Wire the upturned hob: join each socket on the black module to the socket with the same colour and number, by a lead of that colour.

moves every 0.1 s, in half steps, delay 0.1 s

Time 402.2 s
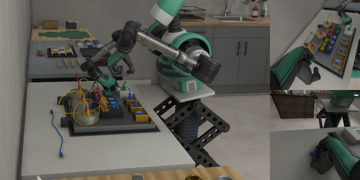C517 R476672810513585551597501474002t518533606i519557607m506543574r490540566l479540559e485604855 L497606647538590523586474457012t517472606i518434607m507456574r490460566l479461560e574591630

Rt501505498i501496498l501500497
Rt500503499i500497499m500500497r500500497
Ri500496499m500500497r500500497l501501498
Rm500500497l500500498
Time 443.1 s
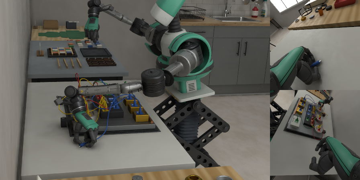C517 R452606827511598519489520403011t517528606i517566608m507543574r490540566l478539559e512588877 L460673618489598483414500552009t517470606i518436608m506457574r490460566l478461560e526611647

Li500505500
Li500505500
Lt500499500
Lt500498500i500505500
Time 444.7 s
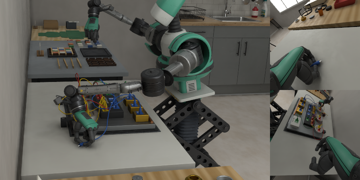C517 R452606826511598519489521403011t517528606i517566608m507543574r490540566l478539559e512588877 L458671619489598483415500552000t518465606i519443608m507457566r490460558l479460553e524611648

L437476526498536499500
L420486534498550499500m500499499r499498499
L415496535497556501500
L423506533499552502500t501496498i501504498m500499499
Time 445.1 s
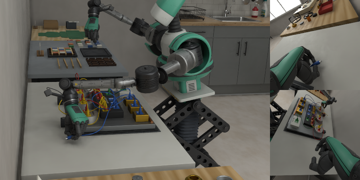C517 R451606827511598519489521403011t517528606i517566608m507543574r490540566l478539559e512588877 L443668625485598487436500577001t517465606i518443608m507456564r490458557l478459552e518609654

L437514526499542502500t501495497i501505497r500499499
L461520516499524502500t501494497i501506497
L480520508499510502500t501493497i501507497m500500499l500499499
L494514504t501494498i501506497
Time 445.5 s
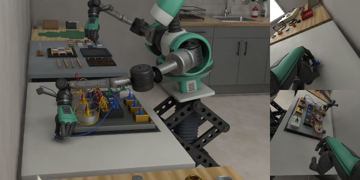C517 R451606826511598519489521403011t517528606i517566608m507543574r490540566l478539559e512588877 L433671629482598490453500588001t518465605i519444607m506455563r490457556l478459551e514610659

Lt500497499i500503499
hold
Lm500500501r500500501l500501501
Lt500498499i500502499
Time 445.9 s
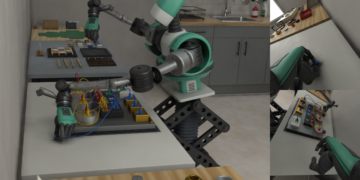C517 R452606826511598519489521403011t517528606i517566608m507543574r490540566l478539559e512588877 L433672629481598490453500588001t517465606i518443608m507455563r490457556l478458551e514611659

L500498500t500499500i500501500r500501500l501500500
L500494500t500501500i500499500m500500499r500500499l500499499
L500484500m500500499
L503476499498500504500t500502499i500498499
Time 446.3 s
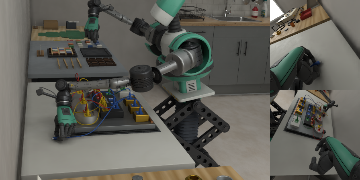C517 R451606826511598519489521403011t517528606i517566608m507543574r490540566l478539559e512588877 L433671630481598490453500588003t517466606i518442608m507455563r490457556l478458551e514610658

L504464500492500516500t500503500i500498499
L507456504485500530500t500506500i499493499m500500502r500501502l500500501
L516460508481500537500t500504500m500501506r500503503l501501502
L521472511482500536500t500502500i499495500m500502507r500502506l501502506
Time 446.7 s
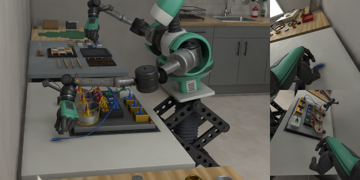C517 R452606826511598519489520403011t517528606i517566608m507543574r490540566l478539559e512588877 L434663630464591481453500588011t517472606i518436607m507456565r490458557l478458551e522609649

L518488509487500525500m500501507r500501504l501503506
L514502507494500512500m500500506r500500503l500501504
Lr500500502
Lr500500502l500500502
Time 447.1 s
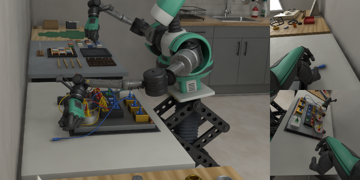C517 R452606826511598519489520403011t517528606i517566608m507543574r490540566l478539559e512588877 L437661631453585475453500588011t517472606i517434607m507457573r490460562l478460557e528611645

Lm500500501r500500502l501501503
Lr500500502
Lt500502500i500499500r500500502
L496500498r500500502
L493502496e495494502
